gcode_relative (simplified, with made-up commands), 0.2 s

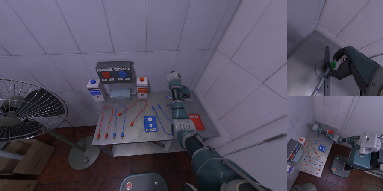R 625 -347 100, 0 -1 -100, -10 -100 1, 38, tips 15 20 124, 23 73 125, 6 73 126, -10 40 66, -21 39 59. Base. Camera 133 -9 679, 67 -5 -74, -8 -100 0

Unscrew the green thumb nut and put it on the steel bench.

G91 G1 X-0.5 Y-0.3 Z0.3 A0.0 B0.0 C0.0 S36.1
M100 (thumb) 0.0 2.5 0.0
M100 (index) 0.2 -2.4 0.4
M100 (middle) 0.0 -2.5 0.0
